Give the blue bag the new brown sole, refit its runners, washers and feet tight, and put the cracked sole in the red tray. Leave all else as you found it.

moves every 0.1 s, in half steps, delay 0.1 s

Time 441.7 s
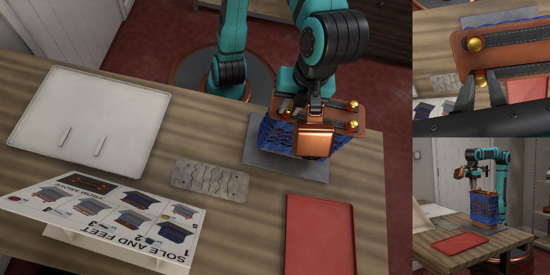C566 R558642331500600500597500476021

R499498504500640500500
R499498504502640500500
R499498504502640500500
R499498504502640500500
R499498504502640500500
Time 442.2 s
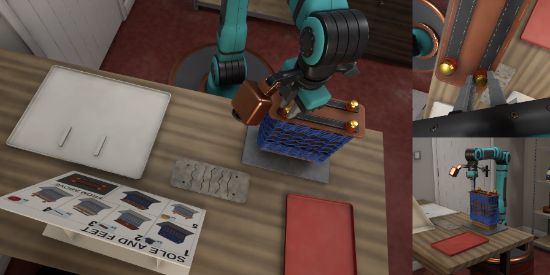C566 R558643331500600500537499407021

R499498504502640500500
R499498504500640500500
R499498504500640500500
R500498502500632498500
R500498502500592498500
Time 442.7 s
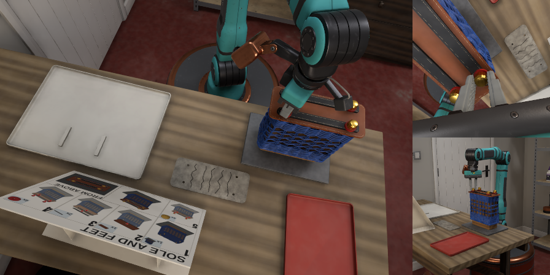C566 R558643331500600499430499428021

R500498502500548498500
hold
hold
hold
hold
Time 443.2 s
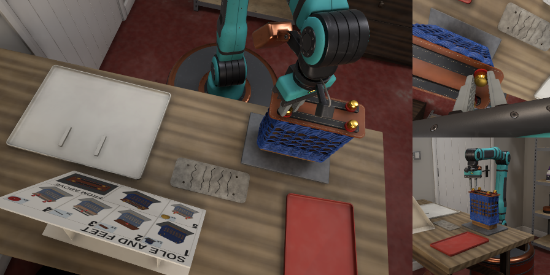C566 R558643331500600499408500462021

R500498502500454500510
R500498502502408500500
R500498502502372500500
R500498502500362500500
R499498504500360500500
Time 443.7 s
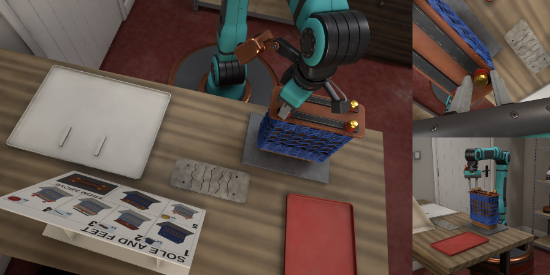C566 R558643331500600500439500421031

R499498504498360500500
R501498502498360500500
R501498502498360500500
R500498502500360500500
R500498502500360500500
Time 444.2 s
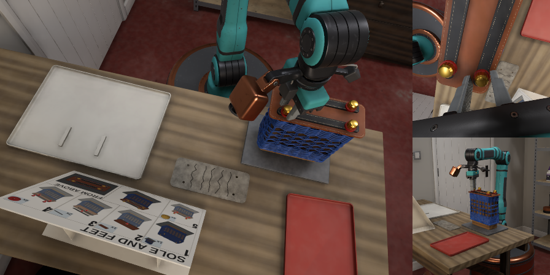C566 R558643331500600500538500408031

R500498502498360500500
R500498502498360500500
R499498504498360500500
R500498502500360500500
R500498502500360500500
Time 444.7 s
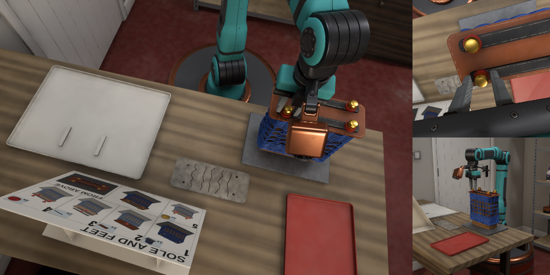C566 R558643331500600500599500487031

R500498502500360498500
R500498502500360498500
R500498502500360498500
R500498502500360500500
R500498502500362500500
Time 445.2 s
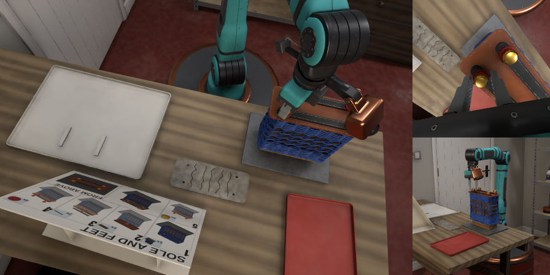C566 R558643331500600500561500580031

R500498502500362500500
R500498502500360498500
R500498502500360498500
R500498502502360500500
R500498502500360500500
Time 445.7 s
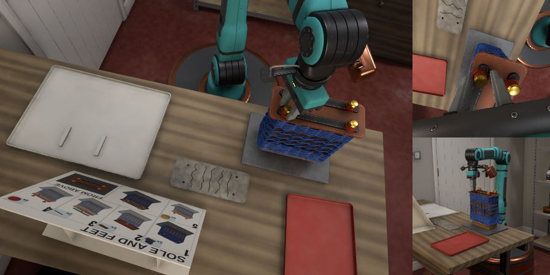C566 R558643331500600499462501592031

R500498502500360502500
R500498502500360500500
R501498502501368502500
R501498502502408500500
R500498502500452500500
